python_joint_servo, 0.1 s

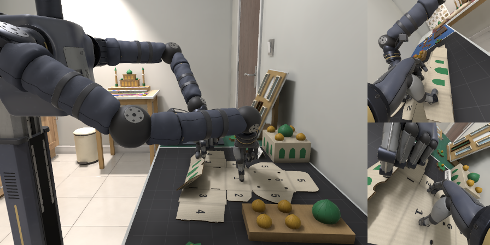R joints 57 6 -55 49 77 -66 -59, 616 18 16, 2 1 -100, 9 100 1, 81, tips 11 -4 124, 23 91 126, 6 92 124, -10 41 65, -21 39 59. L joints 91 37 -130 98 27 14 51, 488 40 49, 7 -37 -93, -25 90 -37, 39, tips 20 -10 115, 15 -84 116, 6 -43 74, -10 -40 66, -21 -39 60. Torso joints 677. Base. Camera 532 -797 378, -12 96 -24, 99 11 -2
right.servo_j([0.998, 0.110, -0.954, 0.858, 1.348, -1.157, -1.035])
right.gripper.move(0.081)
right.move_thumb(0.011, -0.004, 0.124)
right.move_index(0.023, 0.091, 0.126)
right.move_middle(0.006, 0.092, 0.124)
right.move_ring(-0.010, 0.041, 0.065)
right.move_little(-0.021, 0.039, 0.059)
left.servo_j([1.583, 0.647, -2.274, 1.715, 0.474, 0.238, 0.894])
left.gripper.move(0.039)
left.move_thumb(0.020, -0.010, 0.115)
left.move_index(0.015, -0.084, 0.116)
left.move_middle(0.006, -0.043, 0.074)
left.move_ring(-0.010, -0.040, 0.066)
left.move_little(-0.021, -0.039, 0.060)
torso.move(0.677)
base.move(0.000, 0.000, 0.000)

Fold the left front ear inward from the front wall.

right.servo_j([0.989, 0.096, -0.957, 0.812, 1.353, -1.155, -1.065])
right.gripper.move(0.077)
right.move_thumb(0.015, 0.000, 0.125)
right.move_index(0.024, 0.093, 0.126)
right.move_middle(0.007, 0.090, 0.125)
right.move_ring(-0.010, 0.041, 0.064)
right.move_little(-0.021, 0.039, 0.058)
left.servo_j([1.606, 0.555, -2.320, 1.656, 0.428, 0.349, 0.898])
left.gripper.move(0.035)
left.move_thumb(0.008, -0.014, 0.114)
left.move_index(0.015, -0.083, 0.116)
left.move_middle(0.006, -0.044, 0.074)
left.move_little(-0.021, -0.038, 0.061)
torso.move(0.676)
base.move(0.000, 0.000, -0.001)
